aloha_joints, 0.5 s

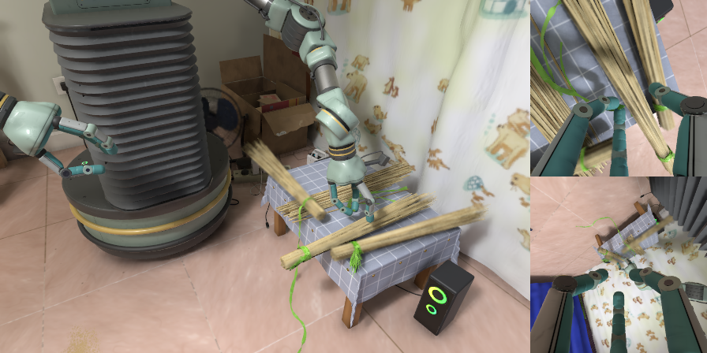R joints 39 51 -52 111 -106 63 92, 449 -120 529, 13 76 -64, -40 63 67, 36, tips 0 -26 147, 22 13 147, -22 13 147. L joints 56 36 -89 53 -134 58 17, 590 389 298, 24 15 -96, 97 3 25, 34, tips 0 56 146, 8 -3 146, -9 -3 147. Torso joints 25. Camera 1063 -102 834, -74 38 -56, 47 88 -2
[0.985, 0.629, -1.555, 0.926, -2.334, 1.010, 0.301, 0.24, 0.000, 0.056, 0.146, 0.008, -0.003, 0.146, -0.009, -0.003, 0.147, 0.683, 0.897, -0.902, 1.942, -1.848, 1.105, 1.605, 0.25, 0.000, -0.026, 0.147, 0.022, 0.013, 0.147, -0.022, 0.013, 0.147, 0.025]

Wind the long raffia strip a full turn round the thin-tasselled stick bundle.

[0.987, 0.621, -1.556, 0.913, -2.329, 1.011, 0.291, 0.13, 0.000, 0.056, 0.146, 0.004, -0.003, 0.144, -0.003, -0.002, 0.144, 0.683, 0.897, -0.902, 1.942, -1.848, 1.105, 1.605, 0.26, 0.000, -0.026, 0.147, 0.023, 0.013, 0.147, -0.023, 0.013, 0.147, 0.025]
